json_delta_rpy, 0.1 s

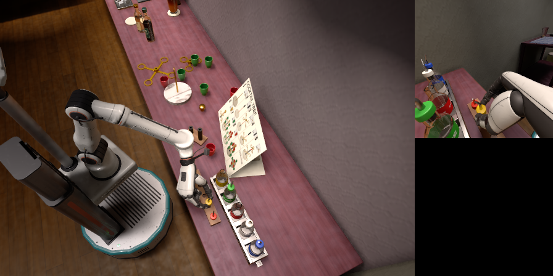R 237 -576 86, 15 -63 -77, -97 -23 -1, 11, tips 22 44 176, 22 88 178, 10 64 89, -14 61 80, -31 59 73. Base. Camera -49 -840 1235, 40 35 -85, 65 -76 -1

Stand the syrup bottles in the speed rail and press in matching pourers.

{"arm": {"position": {"x": 0.9, "y": 0.2, "z": 7.7}, "rotation": {"roll": -0.1, "pitch": 0.2, "yaw": 0.5}, "grip": 0.00}}
